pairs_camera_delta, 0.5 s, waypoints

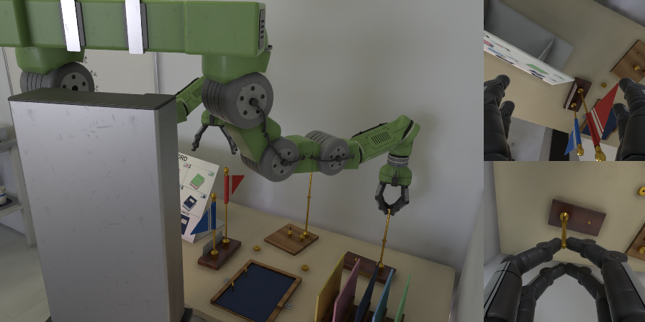R 461 147 1228, -2 93 36, -94 -14 32, 2, tips 18 -9 147, 18 9 146, -18 7 146, -18 -5 146. L -99 -48 1444, -2 93 36, 98 8 -15, 126, tips 18 74 147, 18 -74 147, -18 -74 147, -18 74 147. Base. Camera 815, 2 -93 -36

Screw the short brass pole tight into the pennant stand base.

R: position x=+11 y=+4 z=-10 rotation rx=-0.5 ry=+43.4 rz=+16.7 grip=-2 thumb thumb_x=+1 thumb_y=+12 thumb_z=-6 index index_x=+0 index_y=-16 index_z=-8 middle middle_x=+0 middle_y=-14 middle_z=-7 ring ring_x=+0 ring_y=+14 ring_z=-8 | L: position x=+0 y=+0 z=+0 rotation rx=+0.1 ry=+0.0 rz=-0.1 | base forward=+0 left=+0 turn_left=+0.0
